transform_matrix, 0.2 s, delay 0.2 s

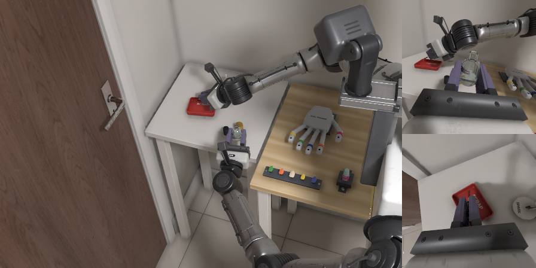R 655 -449 845, 78 -25 -57, -30 -95 0, 6. L 492 -268 894, 7 -98 21, -100 -7 0, 31. Base. Camera 166 752 2131, 27 -61 -75, -95 -29 -11
right matrix: 0.546 -0.301 0.782 0.655 -0.174 -0.954 -0.245 -0.449 0.820 -0.003 -0.573 0.845; gripper: 0.006
left matrix: -0.015 -0.997 0.071 0.492 0.205 -0.073 -0.976 -0.268 0.979 0.000 0.206 0.894; gripper: 0.031
base: 0.000 0.000 0.000

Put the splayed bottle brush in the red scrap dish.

right matrix: 0.546 -0.300 0.782 0.656 -0.174 -0.954 -0.245 -0.450 0.819 -0.003 -0.573 0.828; gripper: 0.000
left matrix: -0.016 -0.997 0.071 0.492 0.205 -0.073 -0.976 -0.268 0.979 -0.001 0.206 0.894; gripper: 0.000
